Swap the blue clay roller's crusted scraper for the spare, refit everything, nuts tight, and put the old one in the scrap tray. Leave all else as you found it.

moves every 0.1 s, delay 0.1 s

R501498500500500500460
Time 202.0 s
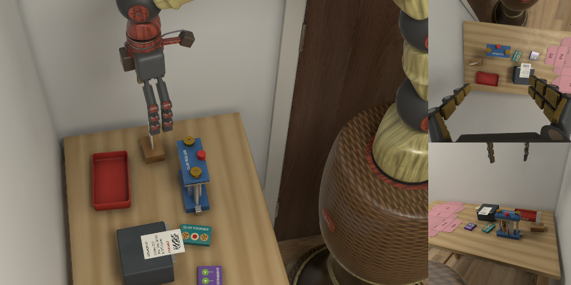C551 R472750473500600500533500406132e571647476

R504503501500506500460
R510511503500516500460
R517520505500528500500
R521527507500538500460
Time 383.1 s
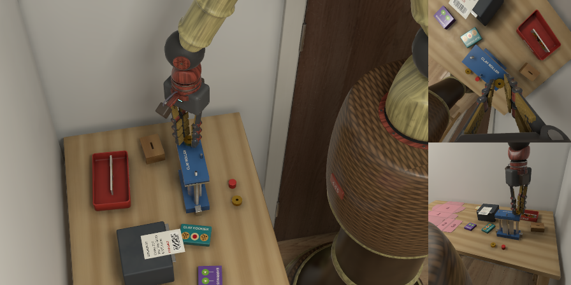C551 R488798492500600500430500571023e542640486

R500499500500558500500
R501498500500538500500
hold
hold
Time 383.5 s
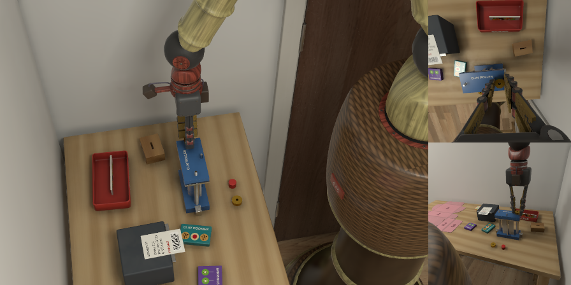C551 R488798492500600500489500599023e542640486

R501498499500500500500
hold
hold
R501499499500500500510
R501499499500496500509
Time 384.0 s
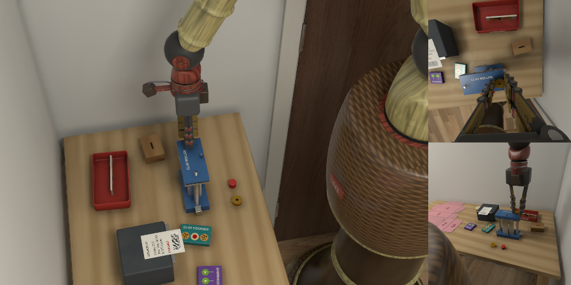C551 R488798492500600500490500599023e542640486

R501499499500475500500
R501499499500452500500
R501499500500440500500
R502498500500438500500
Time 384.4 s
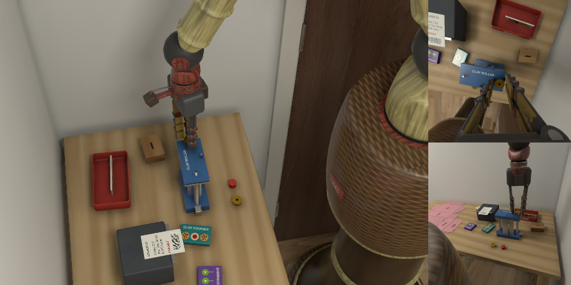C551 R488798492500600500438500578032e542640486

R502498500499438500500
R502498499499438500500
R502498499500438500500
R501498499500438500500
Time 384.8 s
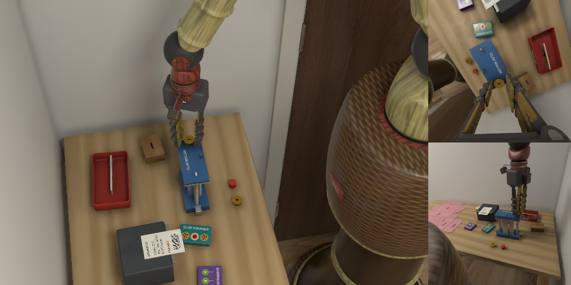C551 R488798492500600500400500500032e543640486

R501499500500438500500
R501499500499438500500
R502498500499438500500
R502498500500438501500
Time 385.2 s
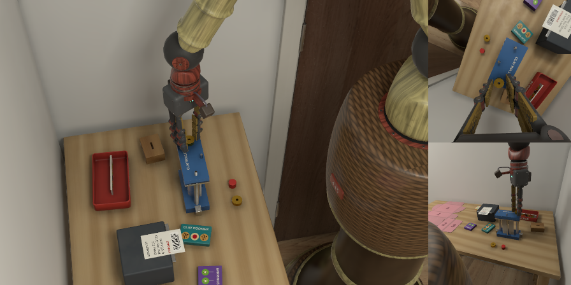C551 R488798492500600500437500422032e543640486

R502498499500438501500
R502498499500438500500
R501498499500438500500
R500499500500438500500
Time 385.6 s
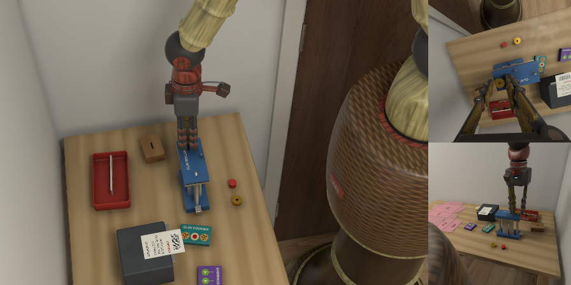C551 R488798492500600500521500402032e543640486

R501499500500438500500
R501498500500438500500
R502498499499438500500
R502498499499438500500
